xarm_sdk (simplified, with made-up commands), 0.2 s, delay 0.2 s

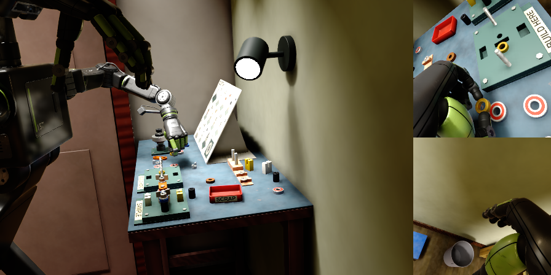R 441 -487 417, -1 0 -100, 100 0 -1, 96, tips 15 -12 123, 21 106 124, 4 106 125, -13 107 122, -28 104 102. L 375 335 46, -1 0 -100, -39 92 1, 8, tips 17 -30 107, 18 -62 108, 6 -44 69, -10 -41 62, -21 -40 56. Base. Camera 613 -960 459, -8 96 -26, 99 6 -8
right.set_servo_cartesian([441.3, -487.2, 417.1, -179.5, 0.0, 90.0])
right.set_gripper_position(850)
right.move_thumb(14.9, -12.0, 123.1)
right.move_index(21.1, 105.6, 124.2)
right.move_middle(3.9, 106.3, 125.3)
right.move_ring(-12.5, 106.7, 121.6)
right.move_little(-28.1, 104.4, 102.2)
left.set_servo_cartesian([375.4, 335.0, 46.3, 179.7, -0.3, -156.8])
left.set_gripper_position(74)
left.move_thumb(17.2, -29.7, 106.5)
left.move_index(17.8, -62.4, 107.9)
left.move_middle(6.3, -43.7, 69.2)
left.move_ring(-10.3, -41.1, 61.8)
left.move_little(-21.1, -40.3, 55.9)
base.move(0.0, 0.0, 0.0)

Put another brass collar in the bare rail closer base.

right.set_servo_cartesian([441.6, -487.2, 416.8, -179.4, 0.0, 90.0])
left.set_servo_cartesian([365.8, 251.7, 71.9, 179.8, -0.2, -139.7])
left.set_gripper_position(60)
left.move_thumb(17.1, -30.4, 106.0)
left.move_index(17.9, -60.3, 107.2)
left.move_middle(6.2, -43.7, 69.1)
left.move_ring(-10.5, -41.3, 61.5)
left.move_little(-20.6, -40.2, 55.9)
